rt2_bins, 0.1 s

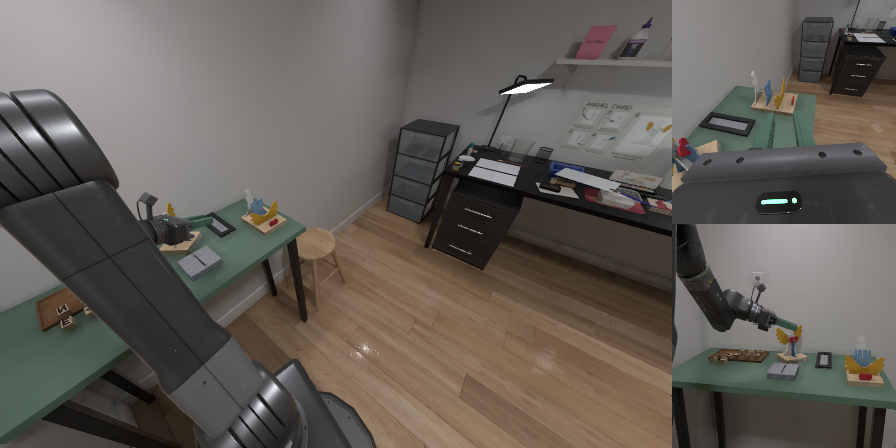R 577 -77 1010, 42 -83 -36, -88 -47 6, 26. Base. Camera -101 -53 1425, 61 -49 -62, -62 -78 0

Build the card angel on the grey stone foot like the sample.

0 141 115 122 132 129 122 195 128 128 128
